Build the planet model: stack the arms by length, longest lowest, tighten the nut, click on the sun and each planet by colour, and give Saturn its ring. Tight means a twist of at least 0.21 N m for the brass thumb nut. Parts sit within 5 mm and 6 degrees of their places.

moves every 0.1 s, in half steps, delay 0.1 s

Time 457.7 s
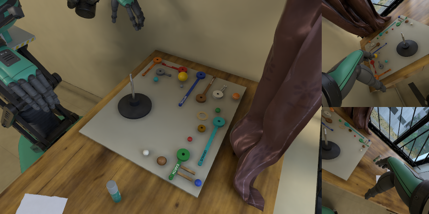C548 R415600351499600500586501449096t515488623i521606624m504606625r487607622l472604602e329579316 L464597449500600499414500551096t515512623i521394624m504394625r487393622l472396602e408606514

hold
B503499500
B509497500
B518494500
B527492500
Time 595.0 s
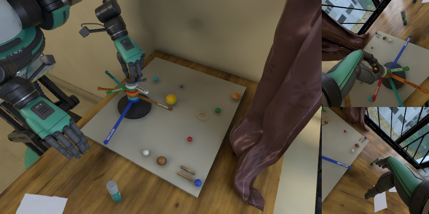C548 R436620329500600500586501450096t515488623i521606624m504606625r487607622l472604602e356617299 L472619395501600500439500579021t516472624i524435625m506435625r491460560l480461554e450567499

L500498500501590502500
L501500502500594500500
L501500502500598500500m500507497r499499499l500499499
L500500500500602500500e537488451
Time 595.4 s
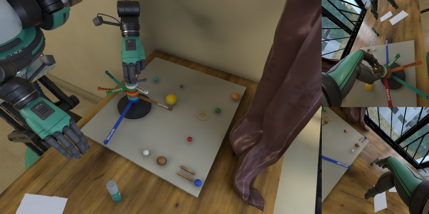C548 R436620328500600500586501450096t515488623i521606624m504606625r487607622l472604602e356617299 L472619395501600500507500600021t516472624i524435625m506436625r491459558l479460552e452569497

L500500500501608502500
L500498500501612502500r500499499l500499499
L500498500501614502500e544490411
L500498500500614500500
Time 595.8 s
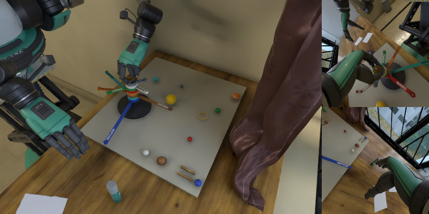C548 R436620329500600500586500450096t515488623i521606624m504606625r487607622l472604602e356617299 L472619395500600500568499573021t516472624i524435625m506436625r490458557l479459551e458567486

L500498500500612500500e532490402
L500498500500602500500
L500498500502588499500
L500498500502590499500e509494434
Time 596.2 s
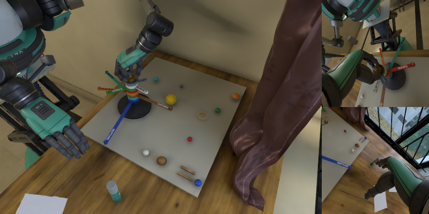C548 R436620329500600500586501450096t515488623i521606624m504606625r487607622l472604602e357618299 L472619394500600499600500496021t516472624i524435625m506436625r490458556l478459551e466566464

L500498500502602499500
L500498500502610499500e500472433
L500498500502612499500t500486496i499509498m500506498r500499500e492450446
L500498500501592497500t500494498i499504499m500503499e491456463
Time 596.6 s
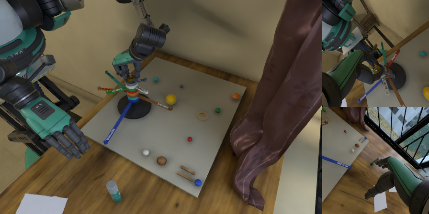C548 R436620329499600500586501450096t515488623i521606624m504606625r487607622l472604602e357618299 L472619394499600499571500430021t516472624i524435625m506436625r490458556l478459551e466561451

L500498500501562497500t500501500i499500500m500499500r500501500
L501498502501522497500i500499500r500501500
L500498500501488497500t499501500i500499500m500498500
L500500500500446500500t499502500i500498500m500498500e502506512
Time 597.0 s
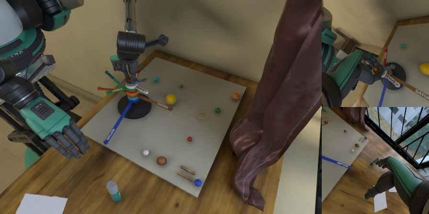C548 R436620329500600500586500450096t515488623i521606624m504606625r487607622l472604602e357618299 L472619395500600500544500410025t516474624i524434626m506434625r490458556l478459551e465559449

L500500500500412500500t500504500i500496500m500496500
L501500502500394500500t500504500i500495499m500495500r500500503l500500503e500504542
L501500502500388500500r500501504l500501503
L501498502499388498500r500501507l501502506
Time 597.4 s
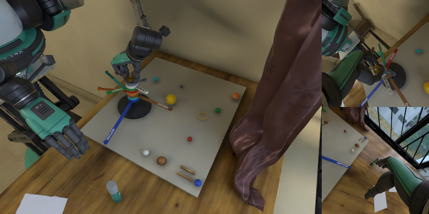C548 R436620329500600500586501450096t515488623i521606624m504606625r487607622l472604602e356617299 L472619394500600500588500453033t516477624i524429625m506429625r490458558l478459552e465560457

L499498503500388500500t499501500l500501503e489508585
L499498503500388500500r500500504l500500503
L498498501499388498500l500500502e473502596
L498500501499388498500r500500502
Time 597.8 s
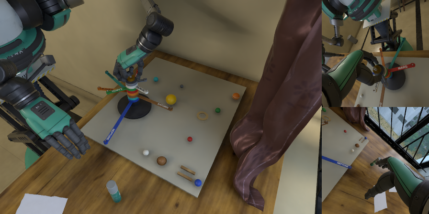C548 R436620329500600500586501450096t515488623i521606624m504606625r487607622l472604602e356617299 L472619394500600501595500533035t515478624i524428625m506428625r490459564l478460557e462561476

Re500498500 L498498501497388499500l500500501e456502595
L499500503497390499500l500500501
L498498501497392499500
L497498499499398498500
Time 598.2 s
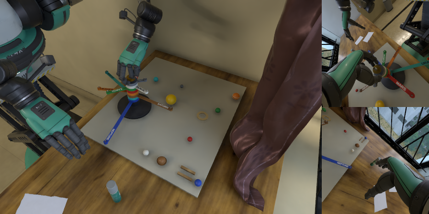C548 R436620329500600500586501450096t515488623i521606624m504606625r487607622l472604602e356617299 L472619395500600501542499591036t515478624i524428625m506428625r490459566l478460559e453563494

L497498499499406498500l501501501
L497500499497410499500
L497500499498410501500e490518516
L500498500500410500500e504518501
